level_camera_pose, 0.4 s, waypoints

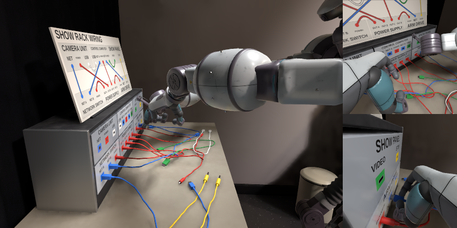R -150 397 1211, -45 88 18, 15 -12 98, 2, tips 25 41 133, 27 71 136, 9 56 77. L -14 268 848, 20 88 43, 91 1 -42, 21, tips 24 -30 133, 25 -87 135, 9 -55 93. Base. Camera 1275, 0 26 97, 100 1 0
R463599553455588518515488598002t500500500i500500500m500500500 L496567462520588543591501458021t500500500i500500500m500500500 B500500500

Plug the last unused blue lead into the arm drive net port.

R461599553455588515509488599000t503516493i503485491m500500501 Lm500501500
